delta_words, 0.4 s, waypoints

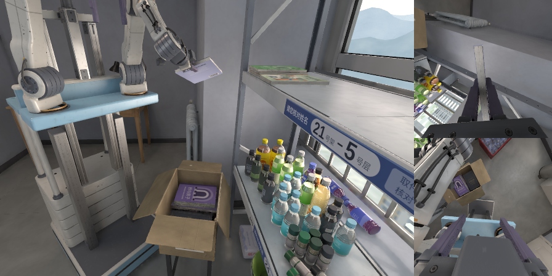R -305 -51 746, 0 100 0, -65 0 -76, 80. L -50 105 918, 30 34 89, -28 -86 42, 14. Camera 1458, 1 43 90, 100 -2 0

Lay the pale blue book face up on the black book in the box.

R right 0 L left 1 down 58 near 37 tipnear 11 ccw 26 close 14
